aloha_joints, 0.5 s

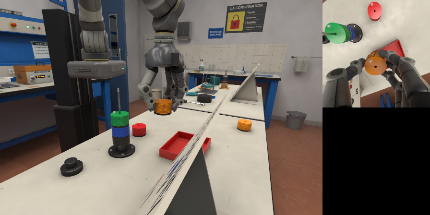R joints 65 37 35 102 -42 59 -77, 488 -342 1045, -1 0 -100, 73 68 0, 53, tips 0 -40 176, 30 15 179, 0 36 178, -30 21 178. Torso joints 873. Base. Camera 589 -864 1191, -19 94 -29, 98 20 1
[1.134, 0.643, 0.603, 1.774, -0.734, 1.026, -1.344, 0.35, 0.000, -0.040, 0.176, 0.030, 0.015, 0.179, 0.000, 0.036, 0.178, -0.030, 0.021, 0.178, 0.873, 0.000, 0.000, 0.000]

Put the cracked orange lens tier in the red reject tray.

[0.964, 0.856, 0.550, 1.608, -0.824, 0.982, -1.230, 0.25, 0.000, -0.033, 0.174, 0.030, 0.007, 0.176, 0.000, 0.033, 0.177, -0.030, 0.017, 0.177, 0.873, 0.000, 0.000, 0.000]
